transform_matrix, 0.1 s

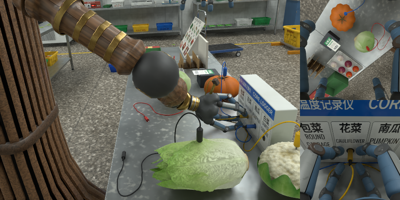R 756 43 63, 94 7 -34, -19 -72 -66, 44, tips 0 -32 179, 32 0 179, 0 32 179, -32 0 179. L 665 385 456, 0 0 -100, 0 -100 0, 195, tips 0 110 179, 110 0 179, 0 -110 179, -110 0 179. Camera 479 -912 571, -7 91 -41, 100 5 -5
right matrix: 0.290 -0.190 0.938 0.756 -0.688 -0.723 0.066 0.043 0.665 -0.665 -0.340 0.063; gripper: 0.044; thumb: 0.000 -0.032 0.179; index: 0.032 0.000 0.179; middle: 0.000 0.032 0.179; ring: -0.032 0.000 0.179
left matrix: 1.000 0.000 -0.003 0.665 0.000 -1.000 -0.002 0.385 -0.003 0.002 -1.000 0.456; gripper: 0.195; thumb: 0.000 0.110 0.179; index: 0.110 0.000 0.179; middle: 0.000 -0.110 0.179; ring: -0.110 0.000 0.179

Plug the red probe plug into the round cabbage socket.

right matrix: 0.296 -0.209 0.932 0.738 -0.689 -0.722 0.058 0.046 0.661 -0.660 -0.358 0.073
